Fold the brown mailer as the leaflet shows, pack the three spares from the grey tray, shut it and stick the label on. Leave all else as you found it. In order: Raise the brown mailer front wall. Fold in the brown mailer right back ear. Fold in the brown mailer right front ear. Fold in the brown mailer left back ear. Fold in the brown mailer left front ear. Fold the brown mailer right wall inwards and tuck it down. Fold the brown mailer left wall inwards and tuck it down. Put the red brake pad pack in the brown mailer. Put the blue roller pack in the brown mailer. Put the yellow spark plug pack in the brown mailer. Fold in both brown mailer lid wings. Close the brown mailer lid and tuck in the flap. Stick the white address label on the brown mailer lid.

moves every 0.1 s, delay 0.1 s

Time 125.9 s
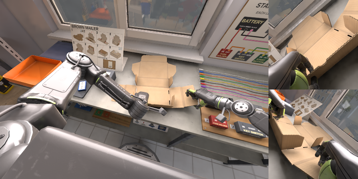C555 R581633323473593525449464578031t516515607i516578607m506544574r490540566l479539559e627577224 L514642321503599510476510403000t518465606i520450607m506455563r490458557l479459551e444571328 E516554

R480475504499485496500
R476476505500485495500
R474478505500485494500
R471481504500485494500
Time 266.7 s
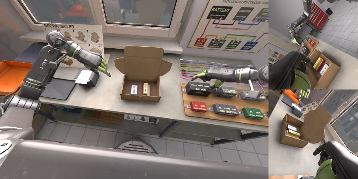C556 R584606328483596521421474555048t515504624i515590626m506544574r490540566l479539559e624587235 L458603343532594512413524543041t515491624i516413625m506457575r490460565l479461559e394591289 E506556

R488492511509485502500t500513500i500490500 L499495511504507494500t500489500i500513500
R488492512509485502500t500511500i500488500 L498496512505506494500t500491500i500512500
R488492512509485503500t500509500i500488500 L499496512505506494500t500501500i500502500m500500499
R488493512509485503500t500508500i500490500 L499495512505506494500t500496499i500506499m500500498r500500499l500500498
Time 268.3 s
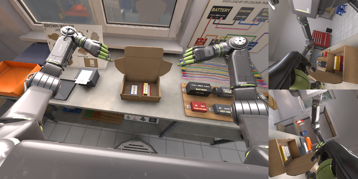C556 R563595352440573533422458453016t515525624i515568625m506544574r490540566l479539560e601589280 L466599365571569513449537578015t515474625i515432625m506456574r490460566l479461560e413582308 E506556

R486503515509485502500 L507501503
R487503513508486502500
R491501506505492501500
hold
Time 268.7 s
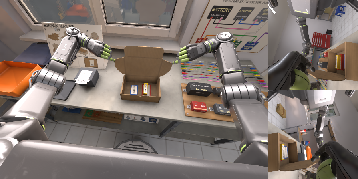C556 R557596358431567528436462433016t515525624i515568625m506544574r490540566l479539560e591580292 L468600367573567513452537580016t515475625i515432625m506456575r490460566l479461560e417580310 E506556

hold
R501499499500500500500
hold
hold
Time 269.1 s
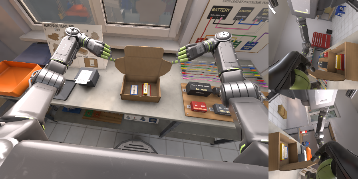C556 R557597359431567528436463432016t515525624i515568625m506544574r490540566l479539560e590579293 L468600367573567513452537580016t515475625i515432625m506456575r490460566l479461560e417580310 E506556

R493503498500502500500t500501500 L507502498500499499500t500498499
R487507498500504501500t500506499i500496499m500500499r500500499l500500499 L514504497500497499500t500493498i500504499m500500499r500500499l500500499
R486508499500504502500t500501500i499501500m500500499r499500500l500499500 L516505496500497499500t500499500i500499500m500500499r499500500l501500500
R488506499500504501500t500506499i500495499r500500499l500500499 L513504496500497498500t500496500i500503500r500500499l500500499
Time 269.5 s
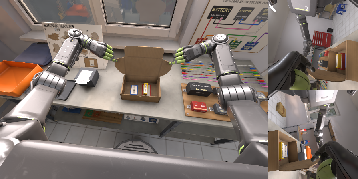C556 R554599359432566531434462435013t515528624i516566625m506544574r490540566l479539559e590582292 L472602367573567514450538578011t515471623i515433625m506456574r490460566l479461559e417582309 E506556

R490505499499503501500t501510498i501490498m500500497r500500497l501500497 L511503497t501493499i501507499m500500497r500500497l500500498
R493504499499504501500t500501500i500499500m500500501r500500501l501500500 L508502497499497499500t501490498i501509498l500500497
R495501498499508501500t500504499i500497499m500500499r500500499l501500500 L505501497498492499500t501486496i502513496m500500497r500500497
R498500496497512502500t501509498i501493498m500500497r500501498l500501498 L501500495497488499500t501489497i502510497m500500497r500500497l501499497
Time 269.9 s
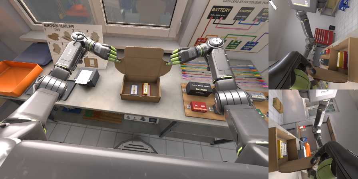C556 R550601359433566534430461440005t515533623i516562624m506543573r490540565l479539558e589587289 L477603366574565517447540575001t516465623i516440623m506456571r490460563l479461557e417586307 E506556

R499499495496514502500t502514496i502487496m500500497r500500497l500500497e512518479 L500499494496486499500t500495499i500504499m500500497
R499499495496515502500t500497501i499504501m500500502r500500502l500500502 L500498495496485498500m500500497r500500497l501499498
R499499496497515502500t501499500i500501500m500500502r500500501l500500501 L501498496496484498500t501497499i499501500m500500497r500500497l500500498
R498499496496515502500t501502499i500499500m500500498r500501498l500501498 L501498496495485499500t502499500i499499501m500500497l500500498
